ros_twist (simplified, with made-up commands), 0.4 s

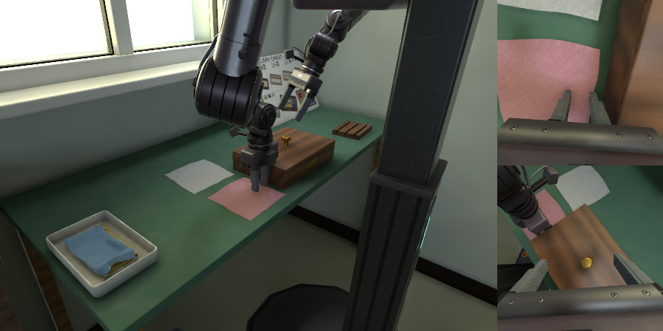R 274 -182 183, 27 38 -88, 82 -57 0, 110. L 258 -1 13, 0 0 -100, -8 -100 0, 29. Base. Camera -196 668 482, 53 -72 -45, -81 -59 0

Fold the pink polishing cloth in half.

right_twist: {linear: {x: 0.000, y: 0.000, z: 0.000}, angular: {x: 0.00, y: 0.00, z: 0.00}}
right_gripper: {position: 0.110}
left_twist: {linear: {x: 0.001, y: 0.011, z: 0.000}, angular: {x: -0.01, y: -0.01, z: -0.01}}
left_gripper: {position: 0.022}
cmd_vel: {linear: {x: 0.000, y: 0.000}, angular: {z: 0.000}}
